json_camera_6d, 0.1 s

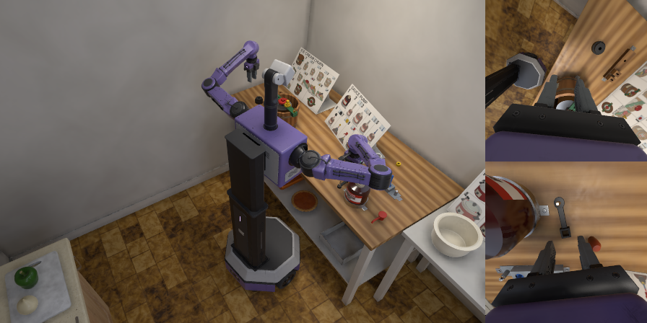R 588 47 1913, 4 69 73, -62 -55 55, 44. L 59 -522 2199, 4 69 73, 65 -57 50, 35. Base. Camera 2335, -4 -69 -73
{"right": {"position": [0.588, 0.047, 1.913], "rotation": [-0.781, 0.473, -0.408, -0.623, -0.551, 0.555], "gripper": 0.044}, "left": {"position": [0.059, -0.522, 2.199], "rotation": [-0.762, -0.449, 0.467, 0.646, -0.572, 0.505], "gripper": 0.035}, "base": [0.000, 0.000, 0.000]}

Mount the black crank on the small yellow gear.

{"right": {"position": [0.592, 0.083, 1.951], "rotation": [-0.779, 0.475, -0.410, -0.626, -0.549, 0.554], "gripper": 0.044}, "left": {"position": [0.059, -0.523, 2.199], "rotation": [-0.762, -0.449, 0.466, 0.646, -0.572, 0.505], "gripper": 0.035}, "base": [0.000, 0.000, 0.000]}
